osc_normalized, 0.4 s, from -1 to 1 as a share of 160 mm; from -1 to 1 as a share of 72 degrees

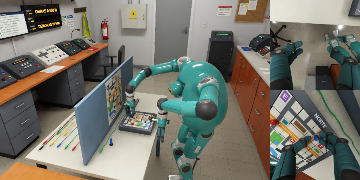R 482 -79 53, 0 0 -100, 52 -85 0, 20, tips 0 -19 146, 12 18 146, -12 17 146. L 303 285 118, -1 0 -100, -35 -94 0, 67, tips 0 43 145, 12 -42 147, -12 -42 147. Base. Camera 536 1251 910, -6 -90 -43, -100 8 -1

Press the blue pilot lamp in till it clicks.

[0.006, -0.007, 0.081, 0.000, 0.000, 0.000, 0.65, 0.000, 0.000, 0.000, 0.000, -0.007, 0.000, 0.000, 0.000, 0.000, 0.000, 0.000, 0.000, 0.000, 0.000, 0.000, -0.08, 0.000, 0.000, 0.000, 0.000, 0.000, 0.000, 0.000, 0.000, 0.000, 0.000, 0.000, 0.000]
